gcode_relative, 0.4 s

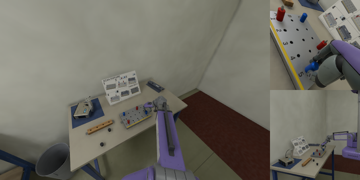R 589 -136 59, -2 2 -100, 73 69 1, 15, tips 16 33 122, 24 63 123, 6 61 123, -8 29 64, -17 31 56. Base. Head -16 39. Camera 38 146 840, 74 -22 -63, -28 -96 0

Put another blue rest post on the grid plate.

G91 G1 X0.2 Y0.1 Z-8.7 A0.0 B0.0 C0.0 S0.0
